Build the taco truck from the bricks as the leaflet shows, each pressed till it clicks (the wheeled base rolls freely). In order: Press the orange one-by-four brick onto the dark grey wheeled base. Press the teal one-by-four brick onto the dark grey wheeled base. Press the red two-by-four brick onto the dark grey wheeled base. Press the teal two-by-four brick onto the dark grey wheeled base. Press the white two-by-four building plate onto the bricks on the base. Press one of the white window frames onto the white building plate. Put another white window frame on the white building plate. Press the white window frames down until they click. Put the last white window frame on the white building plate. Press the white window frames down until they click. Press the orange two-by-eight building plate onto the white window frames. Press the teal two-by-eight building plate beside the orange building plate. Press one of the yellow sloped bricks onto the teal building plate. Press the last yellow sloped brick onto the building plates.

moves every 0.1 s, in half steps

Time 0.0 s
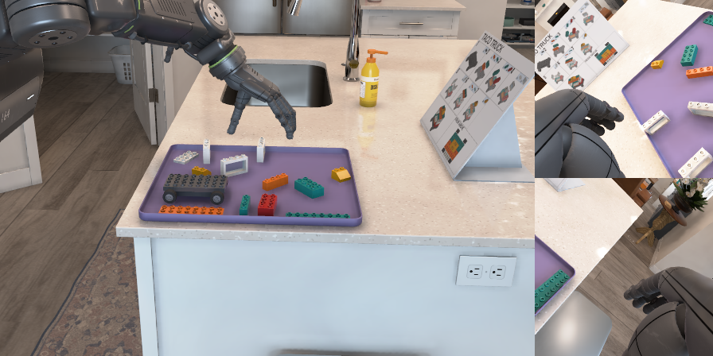C524 R497595512500600500600500497081t513490603i518589604m503590605r489590602l476588586e432533451 L454589619500600500400500503080t513510603i518411604m503411605r489410602l476412586e369548664

R498498498 L498498498
R498494498 L498494498
R498484498e500486502 L498482498e502488502
R498468498e500470500 L498466498e502470502
R497450496e500454500 L496448499e502456502
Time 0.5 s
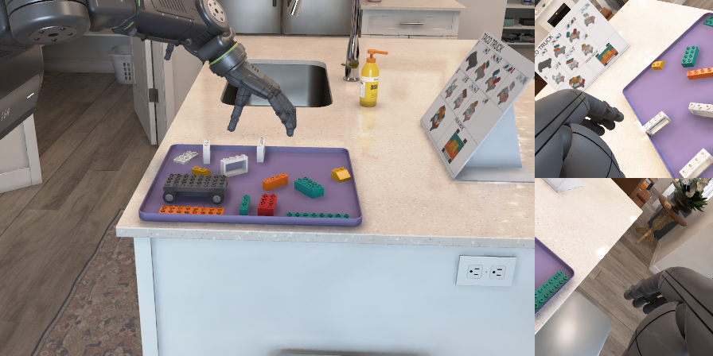C524 R497592512500600500600500497081t513490603i518589604m503590605r489590602l476588586e431531452 L454587619500600500400500503080t513510603i518411604m503411605r489410602l476412586e369546664

R495434497e500444500 L495434497e504450501
R495434497e500442500 L495434497e504446501
R498434498e500440502 L498436498e504446501
R498440498e500442502 L498440498e504444501
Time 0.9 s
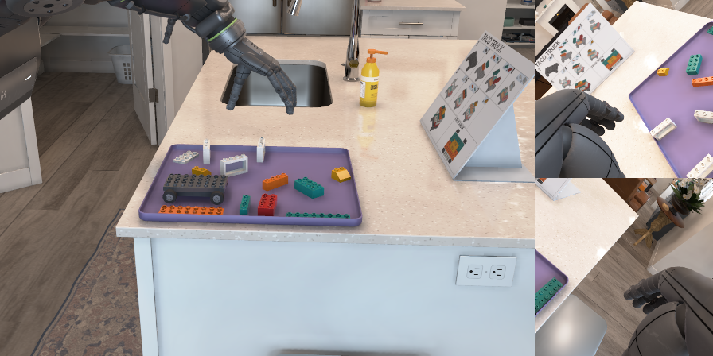C524 R497584512500600500600500497081t513490603i518589604m503590605r489590602l476588586e431522451 L454578619500600500400500503080t513510603i518411604m503411605r489410602l476412586e369537664

R498440498e500442502 L498440498e504446501
R498444498e502444500 L498442498e502446502
R498440498e502442500 L498440498e502444502
R497438496e502442500 L498438498e502440502
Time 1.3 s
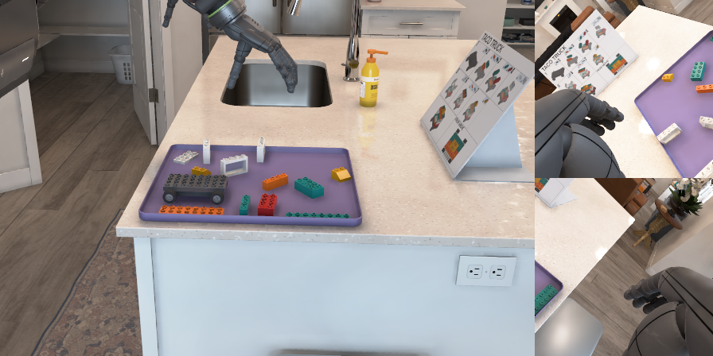C524 R497573512500600500600500497081t513490603i518589604m503590605r489590602l476588586e431513451 L454568619500600500400500503080t513510603i518411604m503411605r489410602l476412586e369528664

R497444496e502442502 L496444499e502440500
R497456496e504450501 L496456499e502444500
R498474498 Le502464500
L497486496
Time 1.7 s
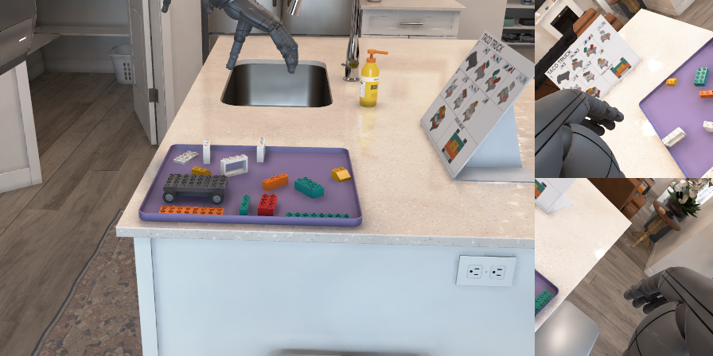C524 R497566512500600500600500497081t513490603i518589604m503590605r489590602l476588586e432505451 L454560619500600500400500503080t513510603i518411604m503411605r489410602l476412586e369519664

hold
hold
hold
hold
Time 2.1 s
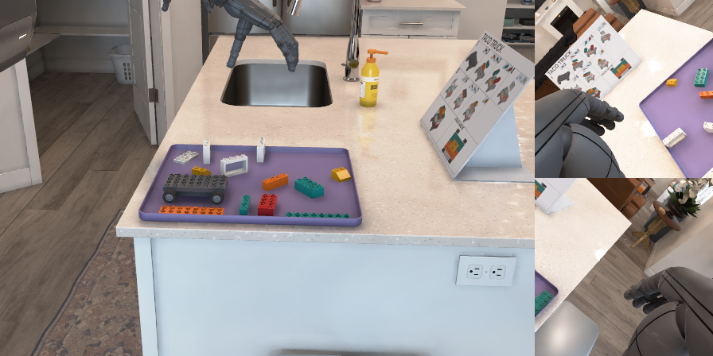C524 R497566512500600500600500497081t513490603i518589604m503590605r489590602l476588586e432504451 L454560619500600500400500503080t513510603i518411604m503411605r489410602l476412586e369519664

B500499499
B497491494
B492477486
R494498489 B487462478
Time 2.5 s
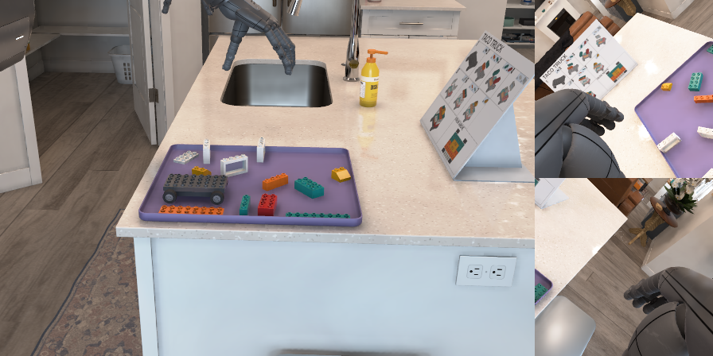C524 R495566505499600499600500494081t513490603i518589604m503590605r489590602l476588586e428504445 L455561612500600499400500506080t513510603i518411604m503411605r489410602l476412586e370519660

B484454472
B483453471
B485460475
B490473484
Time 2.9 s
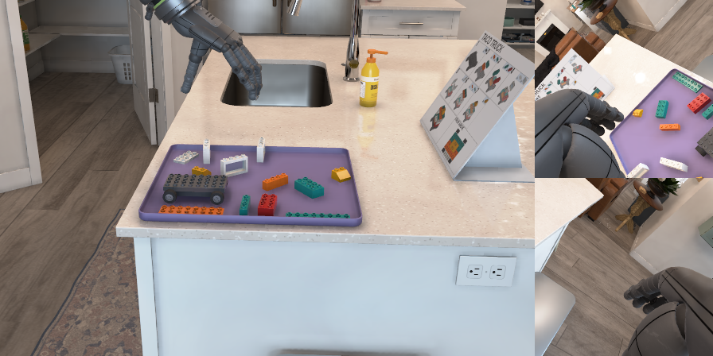C524 R482565470500600501599500486081t513490603i518589604m503590605r489590602l476588586e413504421 L451559580500600501401500514080t513510603i518411604m503411605r489410602l476412586e372519639

B496489493
hold
hold
hold
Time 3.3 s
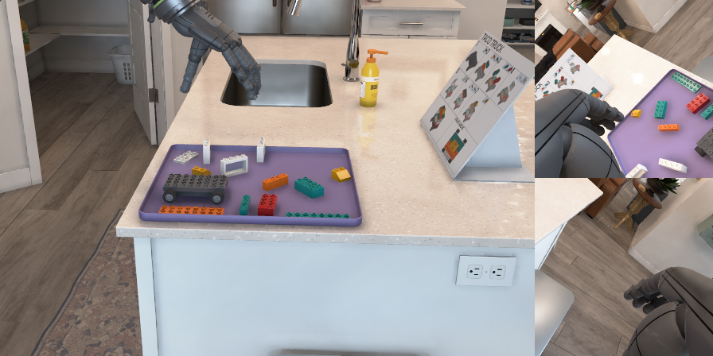C524 R484566473499600499599500486081t513490603i518589604m503590605r489590602l476588586e411504419 L453561584499600499401500514080t513510603i518411604m503411605r489410602l476412586e372519636

hold
hold
hold
hold
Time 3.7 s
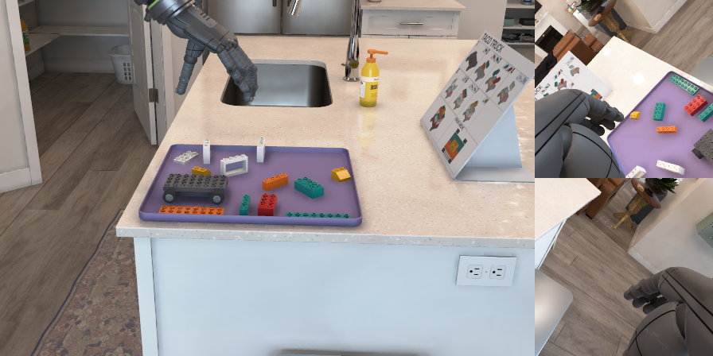C524 R482565470500600500599500485081t513490603i518589604m503590605r489590602l476588586e410504417 L451559581500600500401500515080t513510603i518411604m503411605r489410602l476412586e373519636

hold
hold
hold
hold
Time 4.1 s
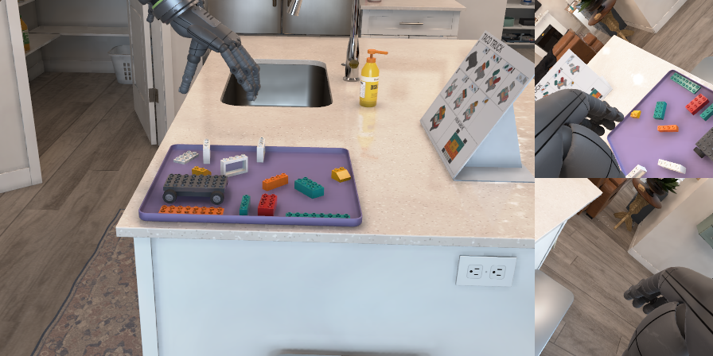C524 R483565472500600500599500486081t513490603i518589604m503590605r489590602l476588586e411504418 L452560582500600500401500514080t513510603i518411604m503411605r489410602l476412586e373519636

hold
hold
Lm500501500
Li498500500m500516499r500509501l500502501
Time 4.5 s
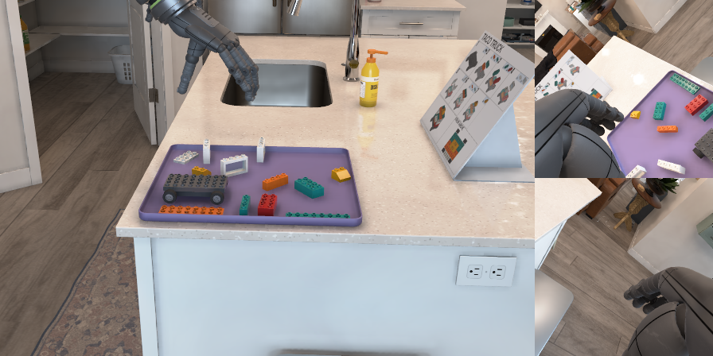C524 R483565471500600500599500486081t513490603i518589604m503590605r489590602l476588586e410504418 L452560582500600500401500514080t513510603i518411604m503411605r489410602l476412586e373519636

Li497500500m500537488r500536496l502520506
Li496500500m501547468r502554473l505545497
Li497500500m502536463r502545457l506552473
Lm502517472r502522461l504534460
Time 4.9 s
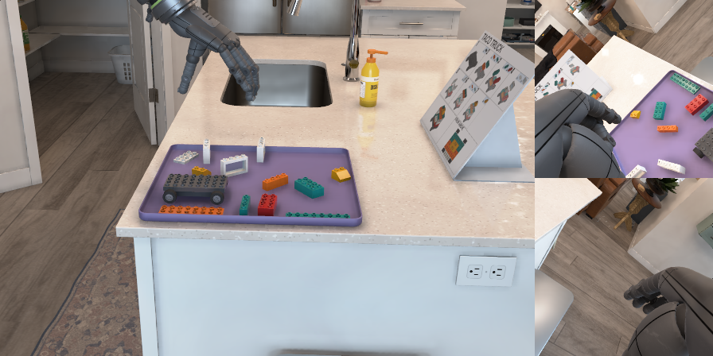C524 R483565471500600500599500486081t513490603i518589604m503590605r489590602l476588586e410504418 L452560582500600500401500514063t513510603i514411604m504459578r491463579l480456584e373519636

Li499500500
Lm500502494l500500487
Lm500500496r500500498l501500498
L500502500r500500498l500500498
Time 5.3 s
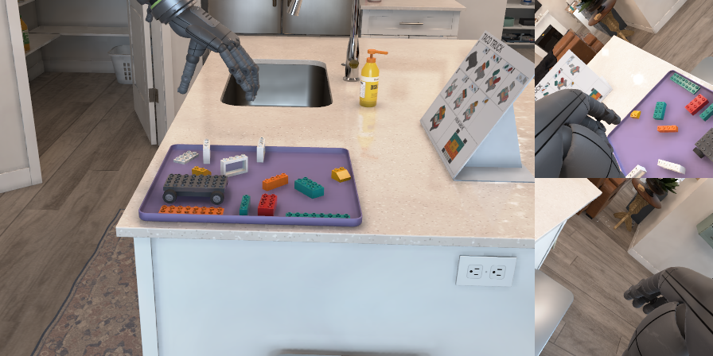C524 R483565471500600500599500486081t513490603i518589604m503590605r489590602l476588586e410504418 L452560582500600500401500514061t513511603i513411604m505464563r491467558l482468552e373519636

L506508501496504501500
L520524501490510503500e519532505
L539544502485518506500r500500499e535556507
L559570501481528507500r500499499e554578506
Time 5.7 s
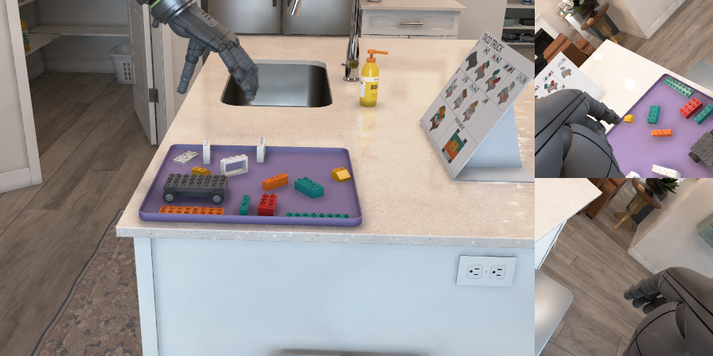C524 R482565471500600500599500486081t513490603i518589604m503590605r489590602l476588586e410504418 L456564582497600495402498520061t513511603i513411604m505463563r491467557l482467550e375522637

L574598495479536505500e567588504
L585624485480544503500
L589646474486548498500e594594482
L590660464495552495500e605588470
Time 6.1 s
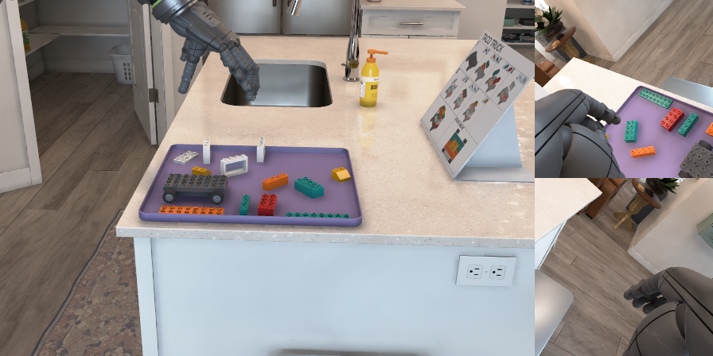C524 R483565471500600500599500486081t513490603i518589604m503590605r489590602l476588586e410504418 L469583580492599485410499543061t513511603i513411604m505463563r491466556l482467550e386536637

L582664457504552489500e607572459
L574654456512550486500e608556451
L563636464518546483500e596538451
L553610474522540485500e584522453
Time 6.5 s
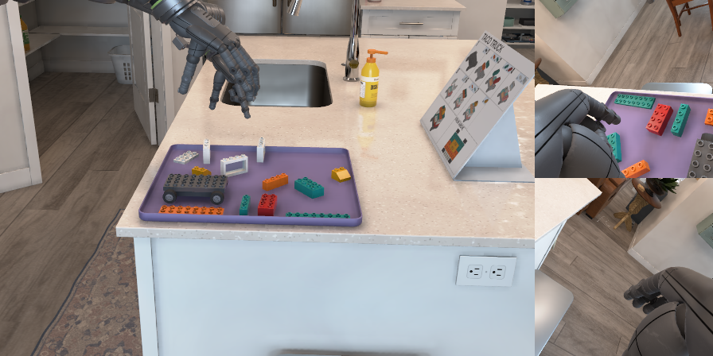C524 R483565471500600500599500486081t513490603i518589604m503590605r489590602l476588586e410504418 L481607574495600492424502565061t513511603i513411604m505463563r491466556l482467550e402547630

L538582484520530485500e563514462
L523550490515520490500
hold
L502508498
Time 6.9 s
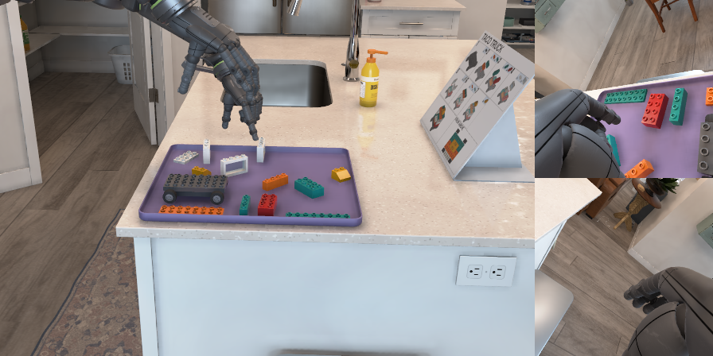C524 R483565471500600500599500486081t513490603i518589604m503590605r489590602l476588586e410504418 L486616573499600499432500574061t513511603i513411604m505463563r491466556l482467550e409548626

hold
hold
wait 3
L495496497
hold
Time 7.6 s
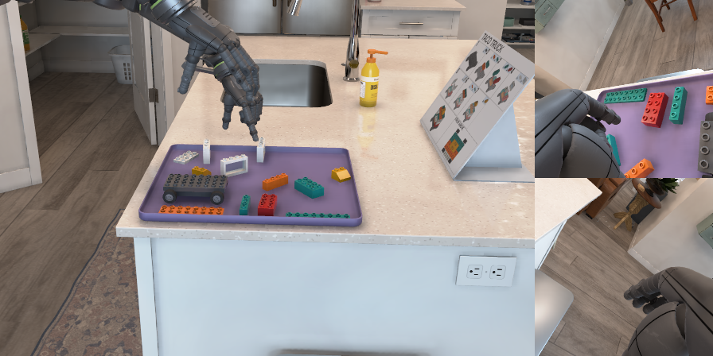C524 R483565471500600500599500486081t513490603i518589604m503590605r489590602l476588586e410504418 L486616573500600500432500574061t513511603i513411604m505463563r491466556l482467550e410548625

hold
hold
L514514500t500499500i500501500
L533532501t500494501i500506501
L555554502t500491499i500511497
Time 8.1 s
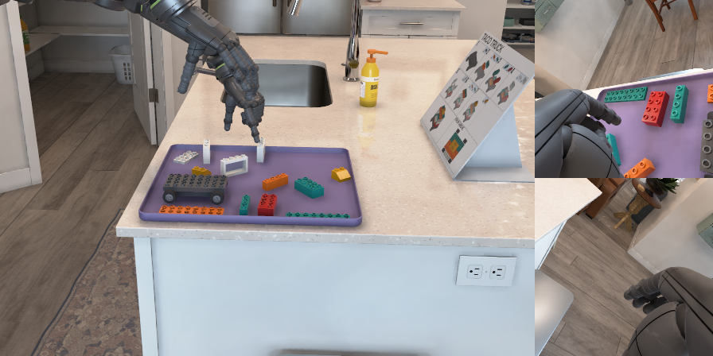C524 R482565471500600500599500486081t513490603i518589604m503590605r489590602l476588586e410504418 L487618573499600500432500574058t513509604i513413604m505463563r491466556l482467550e411549624

L569568504502500498500t500488495i500515490
L574572505t500487488i500513487
L572570505t500489488i500510490
L559558503t500489491i500510495
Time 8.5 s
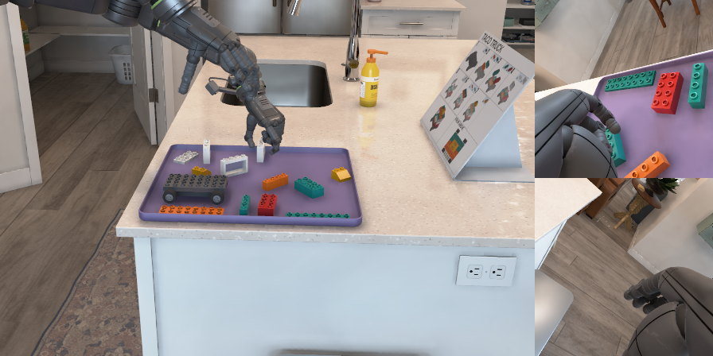C524 R483565471500600500599500486081t513490603i518589604m503590605r489590602l476588586e410504418 L499629574499600500433500574033t513493594i513431593m505463563r491466556l482467550e420557615

L547548501t501489496i501510499
L528530500t501490499i501505500
L514514500t501496500i501505500
Lt500499500
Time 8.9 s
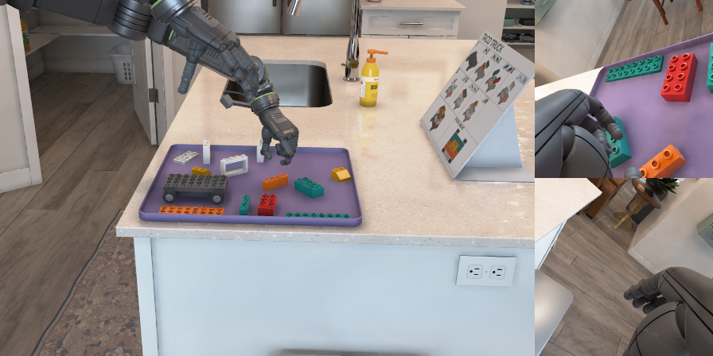C524 R483565471500600500599500486081t513490603i518589604m503590605r489590602l476588586e410504418 L505635574500600500433500574018t514482591i514440592m505463563r491466556l482467550e424562608

hold
Lt500499500i500501500
Lt500499499i500502499
L498504498t500498500i499500500
L496530499t500497499i500502499r500500499
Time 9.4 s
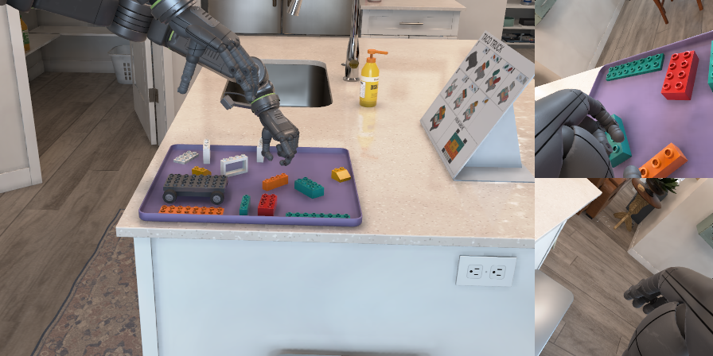C524 R483565471500600500599500486081t513490603i518589604m503590605r489590602l476588586e410504418 L505635575500600500432500574015t514481590i514443591m505463563r491466556l482467550e424563608

L496556499t500493498i501506498m500500498r500500498l501500498
L496564499t500499500i500499500m500501500r500500499l501500500
L498554498t500499501i500501501m500500501
L498538498t500498501i500503502m500500501r500500501l500500501
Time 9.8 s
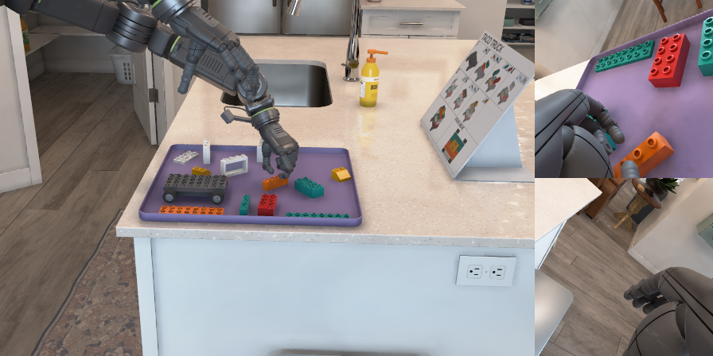C524 R483565471500600500599500486081t513490603i518589604m503590605r489590602l476588586e410504418 L505644575500600500432500574011t514478590i515444591m505464562r492466555l482467550e425568603

L498522498i500504501
L496512499t501496500i501505500
L496504499t501496500i501505500
Lt501500500i500502500
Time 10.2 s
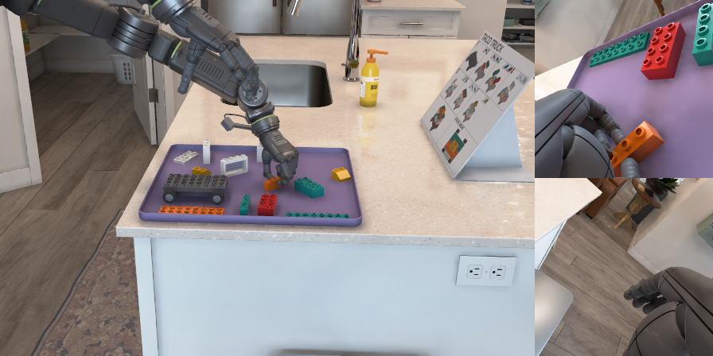C524 R483565471500600500599500486081t513490603i518589604m503590605r489590602l476588586e410504418 L506647575500600500432500574005t515474591i515449592m505463562r492466556l482467550e425570601

Lt500498498i500503498m500500499r500500499l500500499
Lt500495497i501506496m500500497r500500497l500500498
Lt501492496i502508495l501500498
Lm500500497l501500498
Lt501491497i502509496m500500497r500500498l501499498
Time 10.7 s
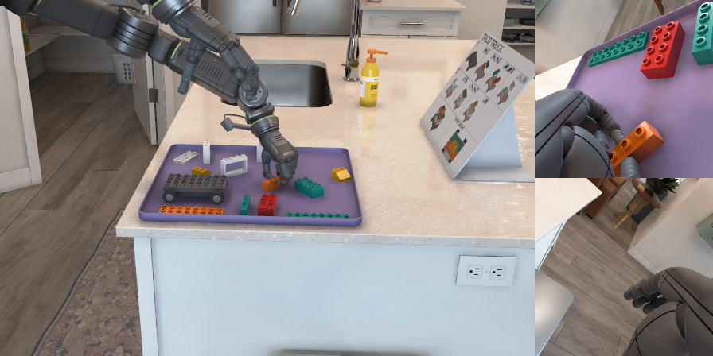C524 R483565471500600500599500486081t513490603i518589604m503590605r489590602l476588586e410504418 L505648575500600500432500574005t515474590i516450591m505463559r492466553l482467548e425570601

Li501509496r500500498
Lm500500497r500500498l500500498
Lr500500498l500500498
hold
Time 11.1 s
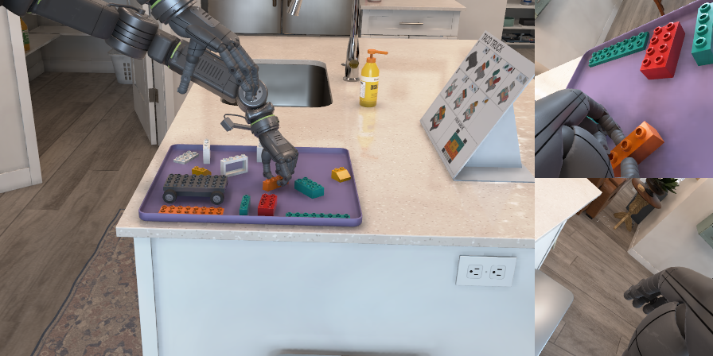C524 R483565471500600500599500486081t513490603i518589604m503590605r489590602l476588586e410504418 L505647575500600500432500574005t515474590i515450592m505463556r492467551l482467546e425570601

Lt501491496m500500498r500500498l500500498
L498494498
L495486497500502500500e504488501
L485468492500510500500m500499498r500499499l500499499
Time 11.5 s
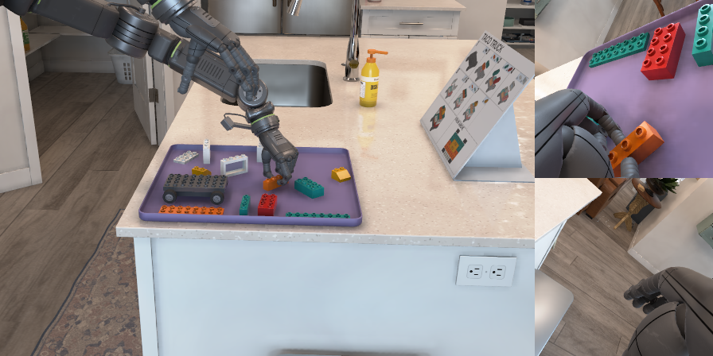C524 R483565471500600500599500486081t513490603i518589604m503590605r489590602l476588586e410504418 L505647575500600500433500574005t515474590i515450592m505463554r492467549l482467544e425570601

L470450486500522500500
L441440475500536500500
L415440462500546500500
L392448454500552500500r500499499l500499499
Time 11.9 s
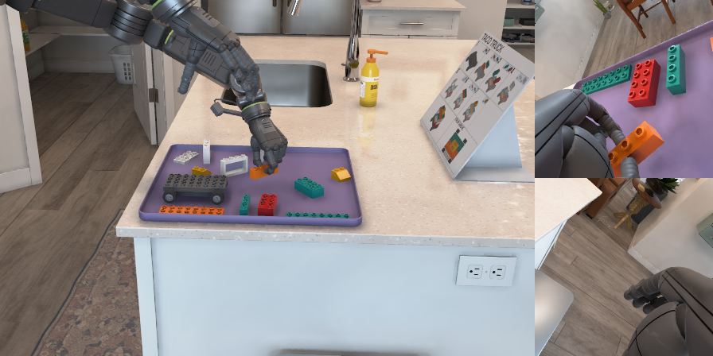C524 R483565471500600500599500486081t513490603i518589604m503590605r489590602l476588586e410504418 L497638571501600501448500585005t515474590i515450592m505462553r492466548l482466543e422564609

L379458448500554502500
L372470443500556502500e465474546
L372480441500556502500e471480535
L376492444498554502500e476488526
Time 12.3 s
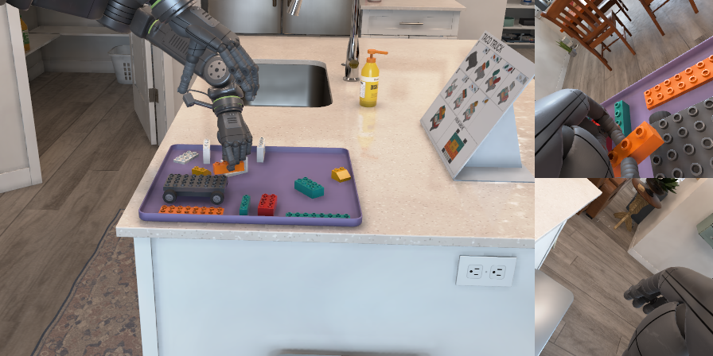C524 R483565471500600500599500486081t513490603i518589604m503590605r489590602l476588586e410504418 L478634562501600501475499597005t515474590i515450592m505462553r492465547l482465543e416560618

L387502450498552502500e484498515
L409514461498548502500
L433522470500540502500
L459520482500528502500
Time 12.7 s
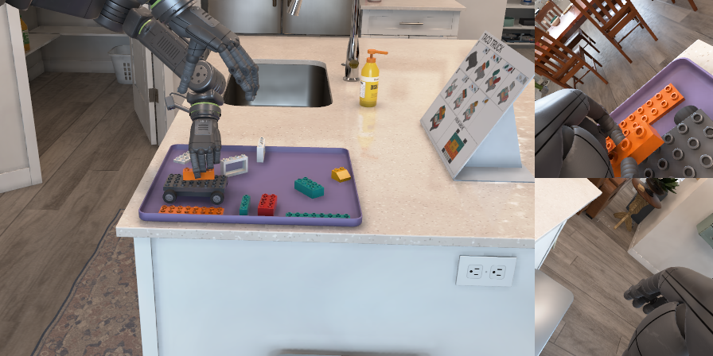C524 R483565471500600500599500486081t513490603i518589604m503590605r489590602l476588586e410504418 L465635557501600501497499600005t515474590i515450592m505462553r492465547l482465543e413560620

hold
hold
L495500497
hold
hold
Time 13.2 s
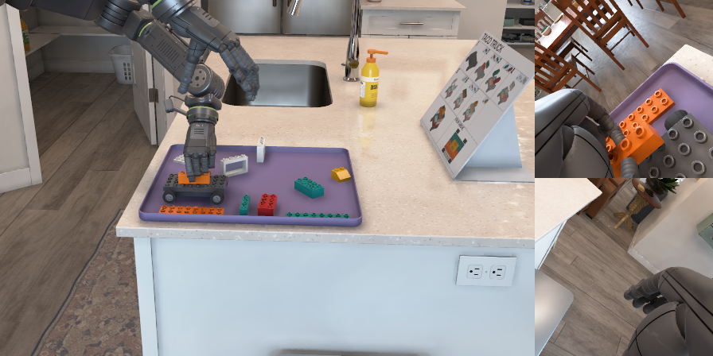C524 R483565471500600500599500486081t513490603i518589604m503590605r489590602l476588586e410504418 L463637555500600501504499600005t515474590i515450592m505462553r492465547l482465543e414561619

L498498500498504502500
L496500503496506503500
L496504503
L496508503
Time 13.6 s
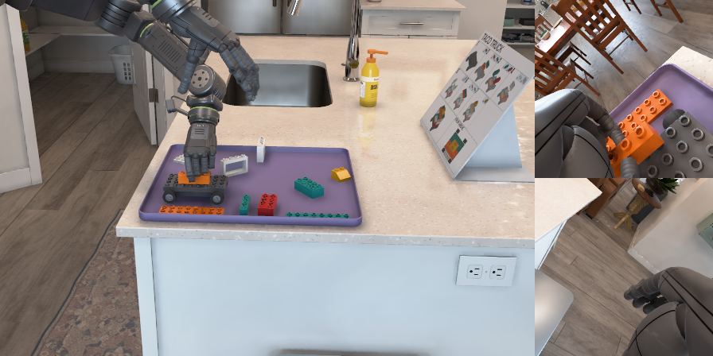C524 R483565471500600500599500486081t513490603i518589604m503590605r489590602l476588586e410504418 L463637556499600499506501600005t515474590i515450592m505462553r492465547l482465543e414561619

L498508500
L498506498
L498504498
L498504498
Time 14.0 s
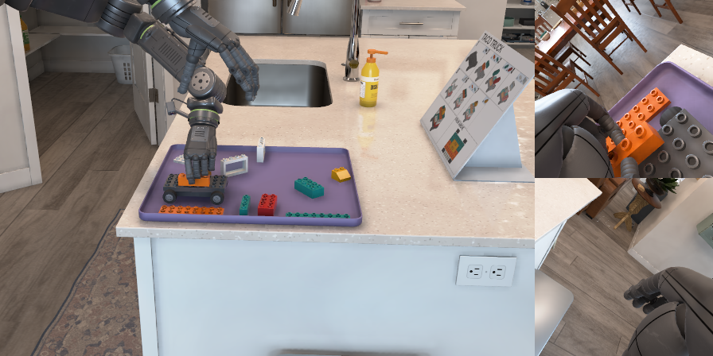C524 R483565471500600500599500486081t513490603i518589604m503590605r489590602l476588586e410504418 L463639556499600499507501600005t515474590i515450592m505462553r492465547l482465543e414562618

hold
hold
hold
L498506498t501487494i503513492r499499500
L498508498t501485493i503515491
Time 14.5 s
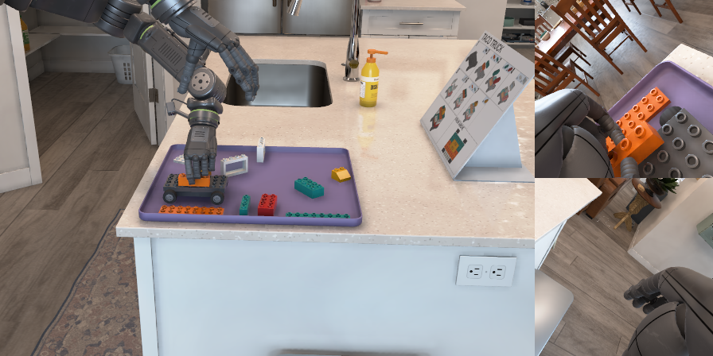C524 R483565471500600500599500486081t513490603i518589604m503590605r489590602l476588586e410504418 L463639556499600499507501600005t515474590i515450591m505462553r492464547l482465543e414562618

L498512498t501484493
L496514499
L496516499
L496516499
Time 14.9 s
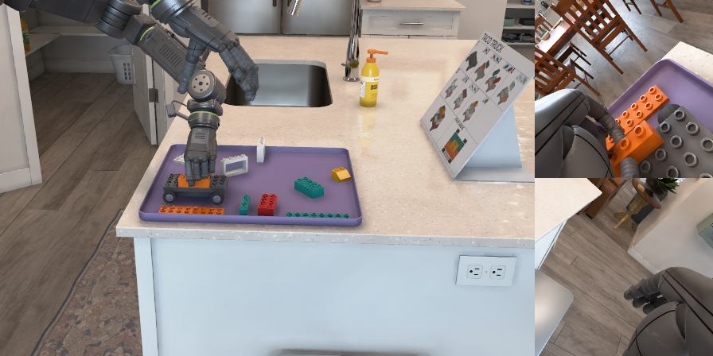C524 R482565471500600500599500486081t513490603i518589604m503590605r489590602l476588586e410504418 L463640556499600499506501600005t514474590i516450591m505462553r491464547l481465543e414563618

hold
hold
hold
L498510498
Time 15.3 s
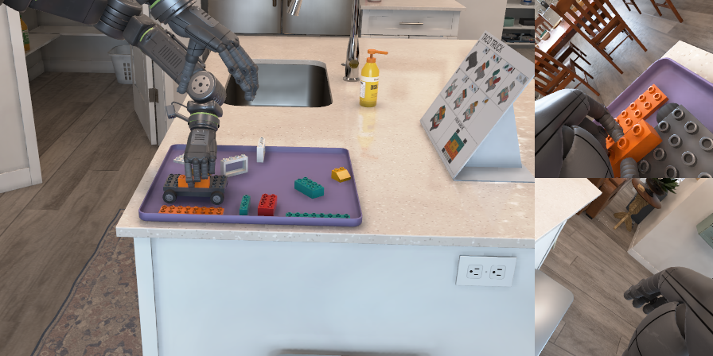C524 R482565471500600500599500486081t513490603i518589604m503590605r489590602l476588586e410504418 L463640556499600499506501600005t514474590i516450591m505462553r491464547l481465543e414563618

hold
hold
hold
hold
hold
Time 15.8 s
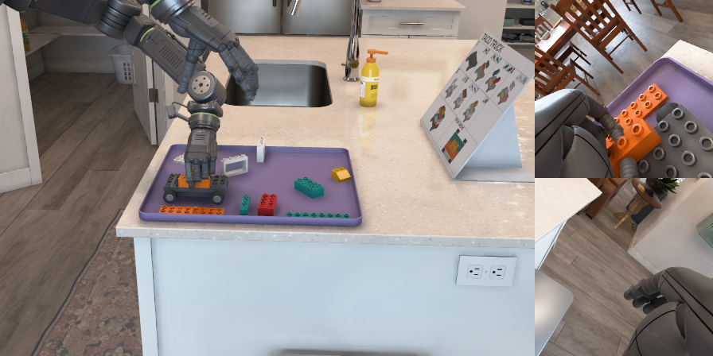C524 R482565471500600500599500486081t513490603i518589604m503590605r489590602l476588586e410504418 L463641556499600499506501600005t514474590i516450591m505462553r491464547l481465543e414563617

hold
L496508499t502485493
L496502499t501492497i501508496
L496498499t500501500i500501500
Li500499500
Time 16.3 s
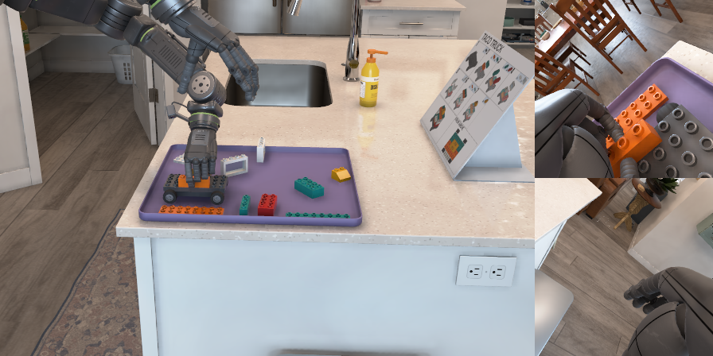C524 R483565471500600500599500486081t513490603i518589604m503590605r489590602l476588586e410504418 L463640556499600499506501600005t514474590i516450591m505462553r491464547l481465543e414563617

Lt500502500i500498500
L496498499t500503500i500497500
L496496499
L496486499i500498500
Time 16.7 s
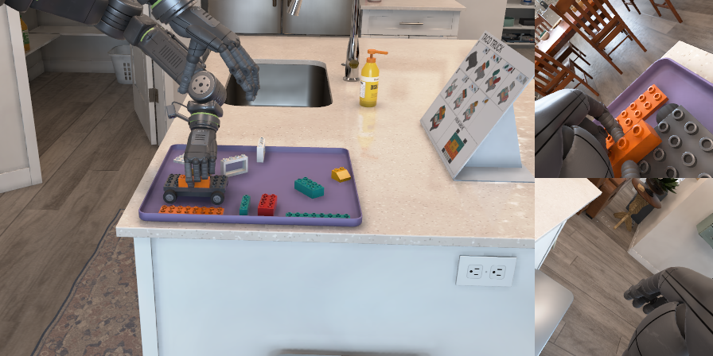C524 R483565471500600500599500486081t513490603i518589604m503590605r489590602l476588586e410504418 L463640556499600499507501600010t514478590i516448591m505462553r491464547l481465543e414563618

L498476498t500499500i499497500m500501504r500500501l500501503
L502474498500488500500m500500505r500502505
L505476495500476500500t500501500i499496500m500500505r500501504l501502505
L513478492500458500500t500502501m500500505l500500503
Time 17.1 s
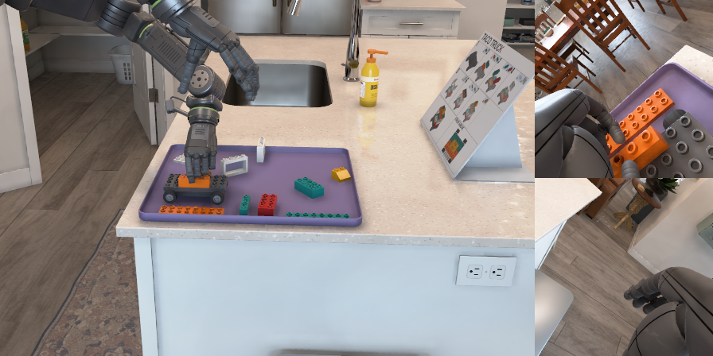C524 R483565471500600500599500486081t513490603i518589604m503590605r489590602l476588586e410504418 L463638556499600499504501600010t514477590i515445591m505463556r491465550l481466545e413561619

L524480488500446500500m500500504r500500502l500500502
L535480480500432498500m500501504l500500501e505482503
L547480477502422498500r500500502l500500501e514478498
L555482473502414498500l501500501
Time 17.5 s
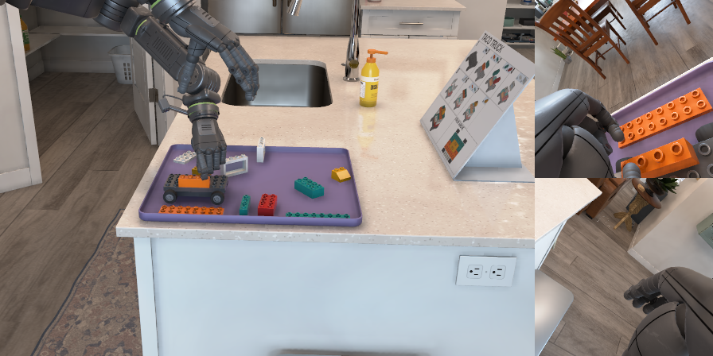C524 R483565471500600500599500486081t513490603i518589604m503590605r489590602l476588586e410504418 L467635554499600500474500597013t514479591i515442591m505463561r491466553l481466548e413558620

L558484469500410498500r500500502l501500501
L560486467498410498500
L562490466498410498500
L562498468499408496500r500501501l500501501
